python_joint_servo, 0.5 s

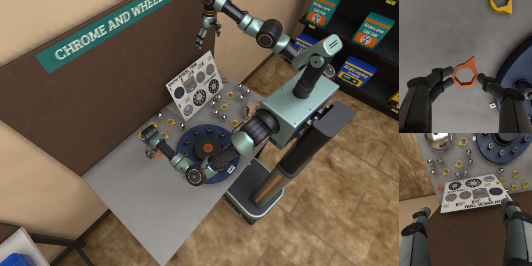R joints 111 -21 4 8 -113 -67, 622 -10 505, 0 0 -100, 0 100 0, 126, tips 0 -75 146, 12 74 147, -12 74 147. L joints 12 49 83 48 -97 64, 458 532 90, 0 0 -100, -36 -93 0, 42, tips 0 30 145, 12 -29 146, -12 -29 146. Torso joints 758. Base. Camera -120 713 1292, 37 -33 -87, -66 -75 0
right.servo_j([1.935, -0.362, 0.071, 0.137, -1.981, -1.176])
right.gripper.move(0.126)
right.move_thumb(0.000, -0.075, 0.146)
right.move_index(0.012, 0.074, 0.147)
right.move_middle(-0.012, 0.074, 0.147)
left.servo_j([0.205, 0.851, 1.451, 0.832, -1.692, 1.111])
left.gripper.move(0.042)
left.move_thumb(0.000, 0.030, 0.145)
left.move_index(0.012, -0.029, 0.146)
left.move_middle(-0.012, -0.029, 0.146)
torso.move(0.758)
base.move(0.000, 0.000, 0.000)

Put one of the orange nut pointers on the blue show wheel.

left.servo_j([0.223, 0.892, 1.490, 0.879, -1.742, 1.139])
left.gripper.move(0.027)
left.move_thumb(0.000, 0.018, 0.142)
left.move_index(0.012, -0.020, 0.144)
left.move_middle(-0.012, -0.020, 0.144)
